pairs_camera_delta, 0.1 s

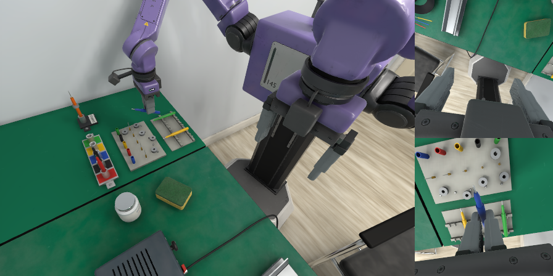R -202 -103 717, -9 67 74, -57 -64 52, 10. L 135 21 345, -7 67 74, -70 -57 44, 94. Base. Camera 600, 7 -67 -74

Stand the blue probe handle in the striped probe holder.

R: position x=-43 y=+23 z=-33 rotation rx=-8.8 ry=-10.0 rz=+8.1 grip=-3 | L: position x=+0 y=+0 z=+0 | base forward=+0 left=+0 turn_left=+0.0
